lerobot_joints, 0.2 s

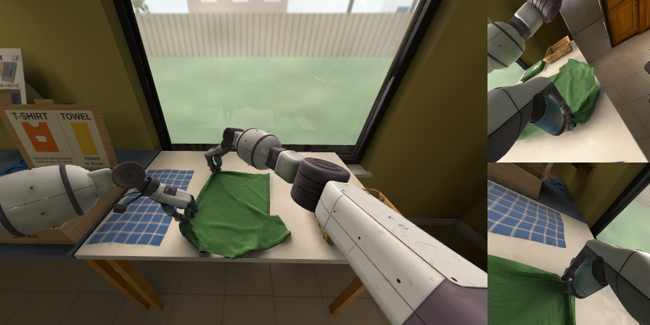R joints 105 2 -79 39 92 -52 -33, 953 158 28, 0 1 -100, 48 88 1, 0, tips 21 47 154, 31 64 155, 6 61 155. L joints 101 67 -86 112 107 -50 -47, 613 222 51, 0 -5 -100, -16 99 -5, 0, tips 16 -46 154, 27 -64 155, 6 -66 155. Torso joints 412. Base. Head 0 35. Camera 233 0 581, 82 0 -57, 0 -100 0
{"right_j1.pos": 104.5, "right_j2.pos": 1.6, "right_j3.pos": -79.0, "right_j4.pos": 38.7, "right_j5.pos": 92.1, "right_j6.pos": -51.8, "right_j7.pos": -32.6, "right_grip.pos": 0, "right_thumb_x.pos": 21.1, "right_thumb_y.pos": 47.5, "right_thumb_z.pos": 153.8, "right_index_x.pos": 31.3, "right_index_y.pos": 63.8, "right_index_z.pos": 155.2, "right_middle_x.pos": 6.2, "right_middle_y.pos": 61.0, "right_middle_z.pos": 154.7, "left_j1.pos": 100.5, "left_j2.pos": 66.9, "left_j3.pos": -85.6, "left_j4.pos": 112.2, "left_j5.pos": 107.0, "left_j6.pos": -50.3, "left_j7.pos": -47.2, "left_grip.pos": 0, "left_thumb_x.pos": 16.0, "left_thumb_y.pos": -46.4, "left_thumb_z.pos": 154.0, "left_index_x.pos": 27.1, "left_index_y.pos": -63.8, "left_index_z.pos": 155.1, "left_middle_x.pos": 5.7, "left_middle_y.pos": -66.1, "left_middle_z.pos": 154.6, "t1.pos": 411.8, "forward.pos": 0.0, "left.pos": 0.0, "turn_left.pos": 0.0, "pan.pos": 0.0, "tilt.pos": 34.9}

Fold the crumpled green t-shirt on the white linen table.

{"right_j1.pos": 105.5, "right_j2.pos": 3.1, "right_j3.pos": -79.3, "right_j4.pos": 41.2, "right_j5.pos": 92.2, "right_j6.pos": -52.4, "right_j7.pos": -31.0, "right_grip.pos": 0, "right_thumb_x.pos": 24.5, "right_thumb_y.pos": 76.3, "right_thumb_z.pos": 142.2, "right_index_x.pos": 28.4, "right_index_y.pos": 44.6, "right_index_z.pos": 146.5, "right_middle_x.pos": 6.7, "right_middle_y.pos": 52.0, "right_middle_z.pos": 150.1, "left_j1.pos": 101.4, "left_j2.pos": 66.4, "left_j3.pos": -85.2, "left_j4.pos": 112.8, "left_j5.pos": 106.7, "left_j6.pos": -51.7, "left_j7.pos": -46.1, "left_grip.pos": 0, "left_thumb_x.pos": 24.2, "left_thumb_y.pos": -78.0, "left_thumb_z.pos": 141.8, "left_index_x.pos": 28.6, "left_index_y.pos": -44.1, "left_index_z.pos": 147.0, "left_middle_x.pos": 6.5, "left_middle_y.pos": -56.8, "left_middle_z.pos": 150.0, "t1.pos": 412.2, "forward.pos": 0.0, "left.pos": -0.1, "turn_left.pos": 0.0, "pan.pos": 0.0, "tilt.pos": 34.9}
